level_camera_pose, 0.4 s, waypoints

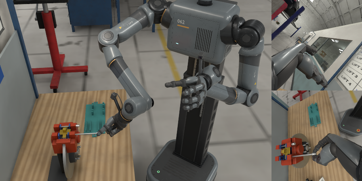R -155 865 841, -79 50 -36, 13 71 69, 0, tips 17 34 123, 24 56 125, 6 45 63, -14 43 56. L 131 536 709, -94 -4 -35, -34 27 90, 96, tips 17 13 122, 29 -106 123, 6 -107 125, -18 -107 121. Camera 1121, 0 60 80, 100 0 0
R461716460421550464513571569000t500500500i500500500m500500500r500500500 L533634427406496465466527590096t500500500i500500500m500500500r500500500

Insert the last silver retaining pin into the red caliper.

R460716460421550464513571569000t503512496i499489495
